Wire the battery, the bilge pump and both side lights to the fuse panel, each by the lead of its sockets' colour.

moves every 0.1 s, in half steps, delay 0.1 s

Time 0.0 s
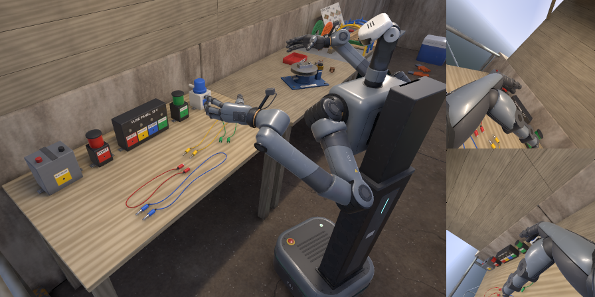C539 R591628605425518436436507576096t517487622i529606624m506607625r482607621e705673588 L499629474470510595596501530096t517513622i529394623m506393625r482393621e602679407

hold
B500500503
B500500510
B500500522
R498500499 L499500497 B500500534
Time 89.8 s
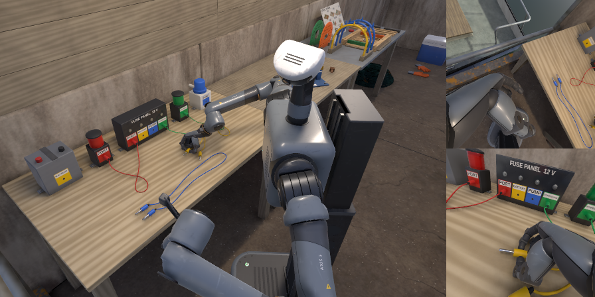C539 R457731529476591467424503565004t518530606i525557608m506544573r487540565e566657560 L472671371515552584559427535048t517498624i528410625m506456575r487460566e551676314

R499508502t500508498i499492496m500500497r500500497
Rm500500497r500500497
R501510504m500500497r500500497
Rm500500497r500500497
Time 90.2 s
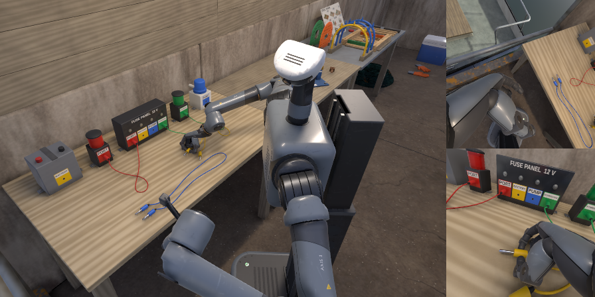C539 R457731529476591467424503565003t518531606i525557608m506544569r487540562e566657560 L472671371515552584559427535048t517498624i528410625m506456575r487460566e551676314

R501510503501500498500
Rm500500497r500501497
hold
hold
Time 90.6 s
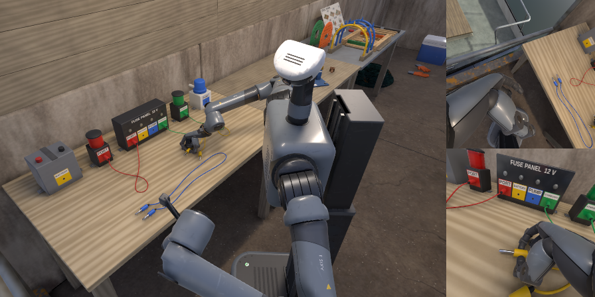C539 R457731529476591467424504565003t518531606i525557608m506544566r487541558e566657560 L472671371515552584559427535048t517498624i528410625m506456575r487460566e551676314

R497500503498504499500t501512496i499488493m500501498r500501499
R492490504498508499500t502515494i499485491
R488480504494516500500t503516494i499485491r500501499
R485476501490526499500t503512496i499488494r500501499
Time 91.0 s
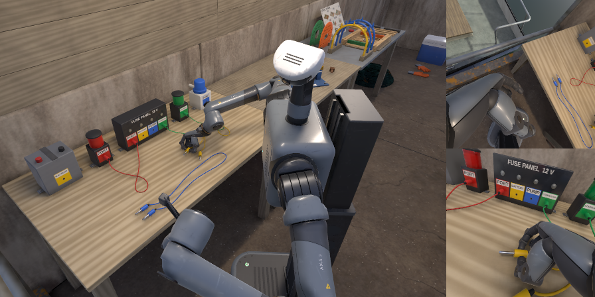C539 R456730529475591467427505568002t516532606i525556608m506545564r487542557e566658560 L472671371515552584559427535048t517498624i528410625m506456575r487460566e551676314

R481476500486536497500t503508498i500492496m500500499
R475476500484542499500
R470480502484546499500t503510497i499490495
R468482501482546496500t503512495i499489493
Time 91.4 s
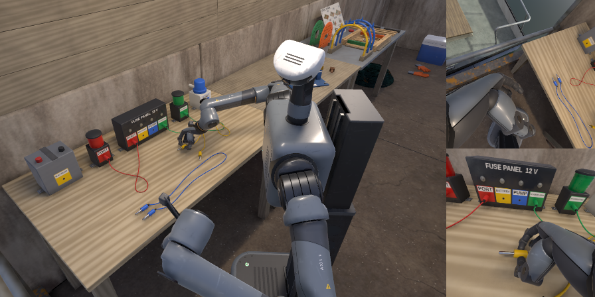C539 R452725529467588465448514584003t516532607i525557609m506545563r486543556e563664559 L472670371515552584559427535048t517498624i528410625m506456575r487460566e551676314

R466486501482546496500t504514494i499487492
R464488500482546496500t504515493i499486491m500500501
R464490500484546497500t505517492i499484490e445546481
R464492500484546497500e445546476
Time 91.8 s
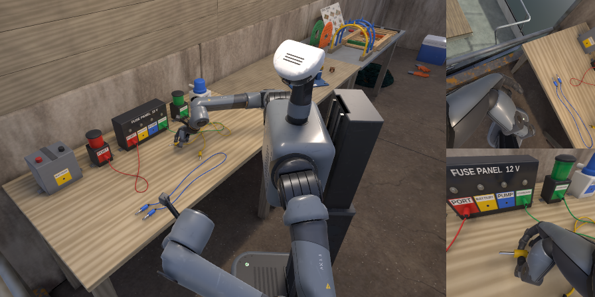C539 R444721530457584467480527594002t516532607i525557609m506545563r486543556e553673556 L472671371515553584559427535048t517498624i528410625m506456575r487460566e551676314

R464496500482546496500
R463496502482546496500t505515493i499486491
R463498502484546497500t505516493i499484490
R461498501484546497500e440512479
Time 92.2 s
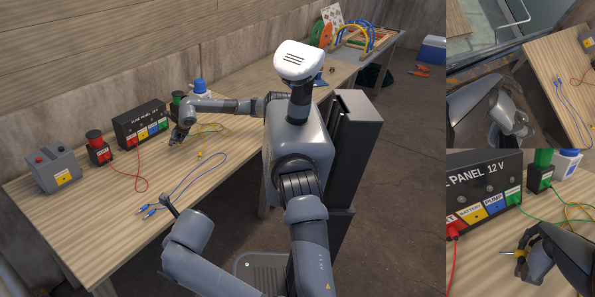C539 R436720531449581472513539591002t516532607i525557609m506545564r486543556e541681551 L472671371515553584559427535048t517498624i528410625m506456575r487460566e551676314

R461500501482546496500e439494487
R463500502482546498500t505516492e439482493
R463502504484546499500e441478494
R465504505484544497500e444476491
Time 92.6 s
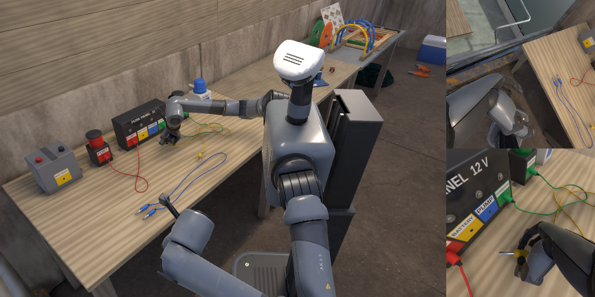C539 R427721531442580481544550575002t516532607i525556609m506545564r486543556e528681548 L472671371515552584559427535048t517498624i528410625m506456575r487460566e551676314

R466504505484542497500e448480486
R468506506484540497500e456494480
R475508506486534497500t505515493i499486491e465502479
R481508506490526499500t506516493i499484490e473496486
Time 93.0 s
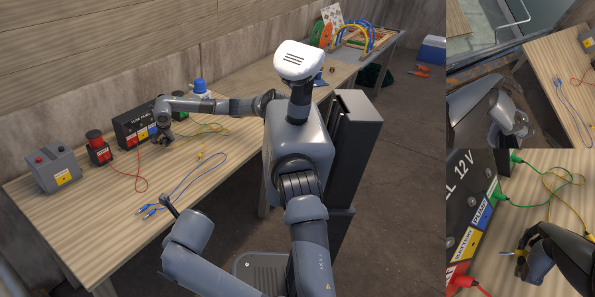C539 R420722533440579490565556552002t516532607i525556609m506545564r486543556e517678545 L472671371515552584559427535048t517498624i528410625m506456575r487460566e551676314

R486506504494520500500t504515494i499485491e481490493
R492504504496514501500t503511496i499489494m500500499e488490498
Rt502508498i499491496
hold
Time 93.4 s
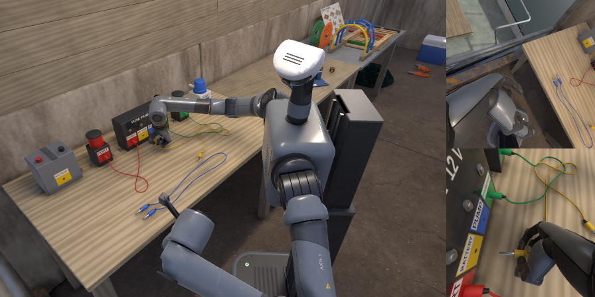C539 R417723534439579494571557540002t516532607i525557609m506545563r486543556e512676543 L472671371515552584559427535048t517498624i528410625m506456575r487460566e551676314

R500500500500500500500
hold
R500500500
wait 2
R489498507497506497500
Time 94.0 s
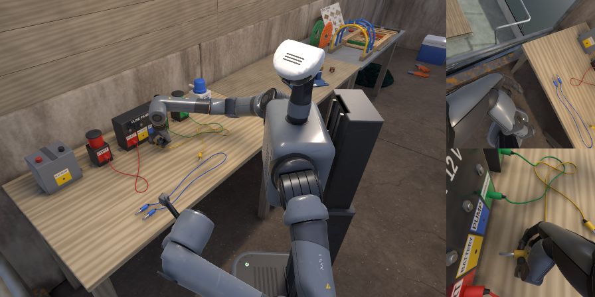C539 R417723534439579494571557540003t515532608i525556610m506545563r486543556e512676543 L472671371515552584559427535048t517498624i528410625m506456575r487460566e551676314

R479494512496512494500
R474492514494512494500
R474496514496512494500
R478496514
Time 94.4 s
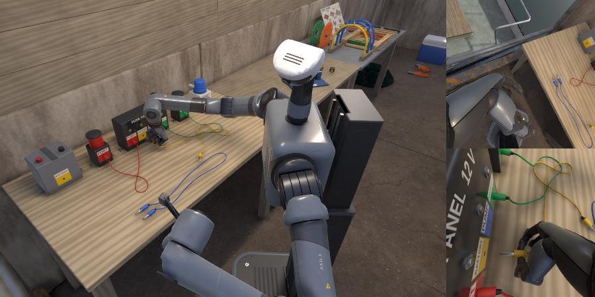C539 R413722536442582496576556532003t515532608i525556610m506545563r486543556e507674540 L472671371515552584559427535048t517498624i528410625m506456575r487460566e551676314

R483498513
R487500514500500500500
R487498512
R488500511
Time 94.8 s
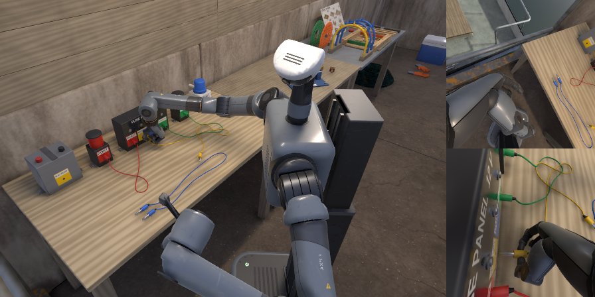C539 R409722539443582497578555531003t515532608i525556610m506545563r486543556e503672538 L472671371515552584559427535048t517498624i528410625m506456575r487460566e551676314

R488500511
R492498506
hold
R500500500
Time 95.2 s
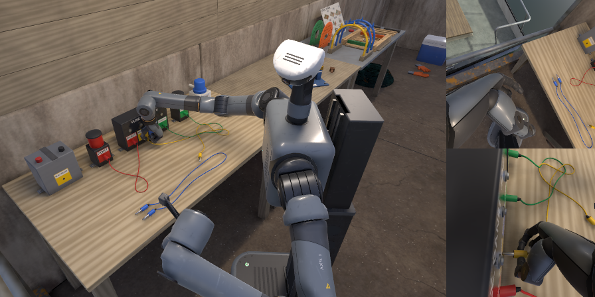C539 R407722541443582497578555531003t515532608i525557610m506545563r486543556e501671537 L472671371515552584559427535048t517498624i528410625m506456575r487460566e551676314

hold
Rt503511496i499489494m500500501
R497498503t503512495i499488493
R495496509
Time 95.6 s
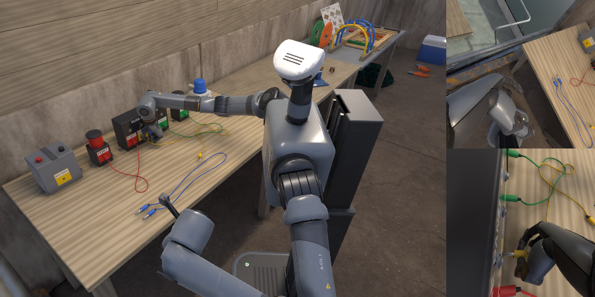C539 R407722541443582497578555531002t515532608i525556610m506545563r486543556e501671537 L472671371515552584559427535048t517498624i528410625m506456575r487460566e551676314

R492496510
R490496509
R487496512t505514494i499486491
R485498514t505516493i499484490
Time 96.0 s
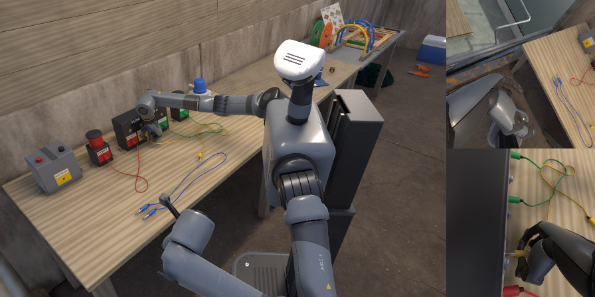C539 R406721543443582497578555531001t514533607i525556610m506545564r486543556e500670536 L472670371515552584559427535048t517498624i528410625m506456575r487460566e551676314

R485500512500502500500t506518491i499482488
R485498512500504500500t507520490i499480487
R483498513498504499500t507521489i498478485
R480498516499504497500t508521488i498477483
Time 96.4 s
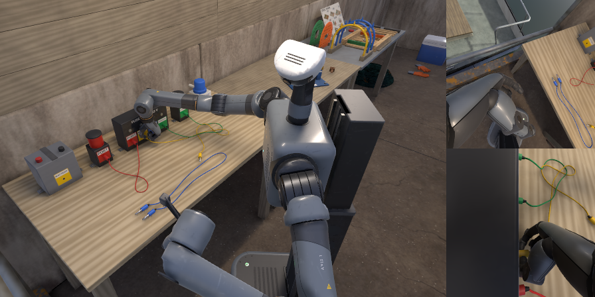C539 R404721544444583497579555529000t512535606i525557609m506545564r486543556e497668535 L473670371515552584559427535048t517498624i528410625m506456575r487460566e551676314

R476498519
R476498519500502500500
R476498521
R476498521
